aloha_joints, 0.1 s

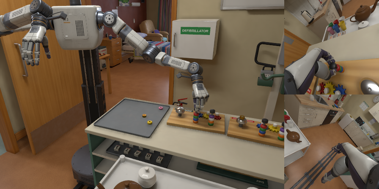R joints 88 13 -76 86 -128 90 -112, 625 21 448, 0 0 -100, 100 0 0, 96, tips 15 -12 123, 21 106 124, 4 106 125, -13 107 122, -28 104 102. L joints 11 48 30 44 62 -58 -51, 426 738 115, 0 -1 -100, -99 -16 0, 19, tips 15 -31 124, 24 -65 125, 6 -65 125, -10 -41 57, -21 -40 52. Torso joints 913. Base. Camera 1474 485 640, -92 -5 -39, -4 100 -2
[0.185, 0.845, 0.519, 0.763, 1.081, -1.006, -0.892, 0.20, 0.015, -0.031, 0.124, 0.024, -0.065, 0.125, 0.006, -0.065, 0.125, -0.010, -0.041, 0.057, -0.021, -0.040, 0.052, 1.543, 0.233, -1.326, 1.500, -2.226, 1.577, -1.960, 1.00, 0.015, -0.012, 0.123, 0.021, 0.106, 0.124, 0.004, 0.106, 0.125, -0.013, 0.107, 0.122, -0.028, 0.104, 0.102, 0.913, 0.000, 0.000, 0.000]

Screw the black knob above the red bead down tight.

[0.282, 0.881, 0.482, 0.622, 1.149, -1.078, -1.125, 0.04, 0.017, -0.046, 0.119, 0.023, -0.057, 0.123, 0.006, -0.056, 0.122, -0.010, -0.042, 0.056, -0.021, -0.041, 0.051, 1.543, 0.235, -1.326, 1.502, -2.225, 1.577, -1.960, 1.00, 0.015, -0.012, 0.123, 0.021, 0.106, 0.124, 0.004, 0.106, 0.125, -0.013, 0.107, 0.122, -0.028, 0.104, 0.102, 0.913, 0.000, 0.000, 0.000]
